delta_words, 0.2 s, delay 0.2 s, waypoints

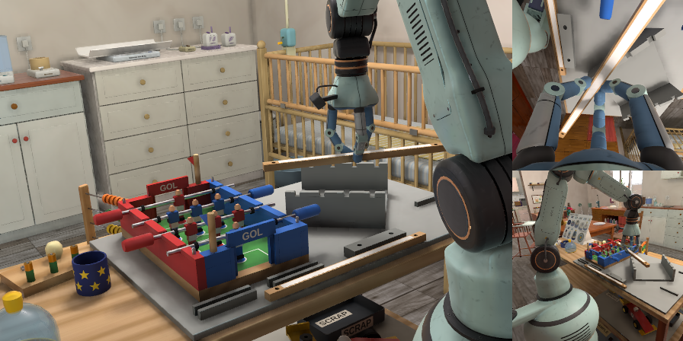R 166 315 1120, 1 100 -1, -15 1 99, 11, tips 0 -18 147, 8 8 144, -7 8 144. Base. Camera 489, -2 29 96, 100 7 0

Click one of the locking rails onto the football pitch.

R left 100 up 20 away 10 tipaway 1 cw 35 close 11t500517492i490491493m509491493 B500500500
